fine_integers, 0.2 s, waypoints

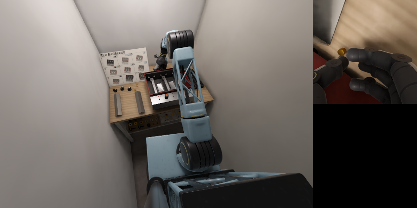R 871 57 42, -17 22 -96, 54 -80 -28, 19, tips 0 -44 176, 30 -19 149, 0 -2 169, -30 -16 152. Base. Camera 9 195 795, 53 -7 -84, -13 -99 0
87144,5707,4152,-27479,-8429,1480,1885,0,-4416,17613,3034,-1869,14900,0,-202,16925,-3034,-1625,15224,0,0,0

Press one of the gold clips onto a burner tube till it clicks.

87071,5826,4131,-27480,-8429,1480,1902,0,-4429,17598,3034,-1882,14736,0,-232,16908,-3034,-1639,15226,17,1,-2
